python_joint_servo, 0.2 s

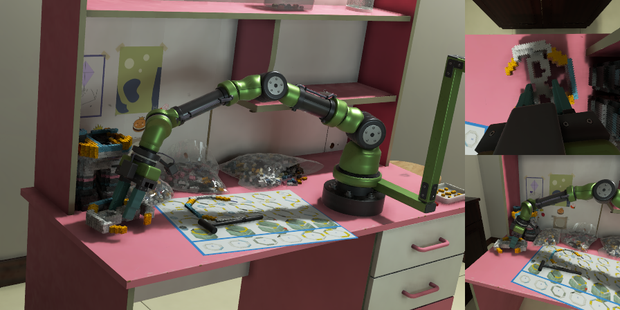R joints 21 65 22 48 -28 54 -33, 662 -111 38, 40 6 -91, 19 -98 2, 39. Camera 1534 1339 744, -60 -74 -31, -79 60 12
arm.servo_j([0.367, 1.140, 0.382, 0.843, -0.497, 0.939, -0.573])
arm.gripper.move(0.039)

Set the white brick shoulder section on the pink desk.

arm.servo_j([0.346, 1.118, 0.424, 0.868, -0.501, 0.962, -0.671])
arm.gripper.move(0.000)
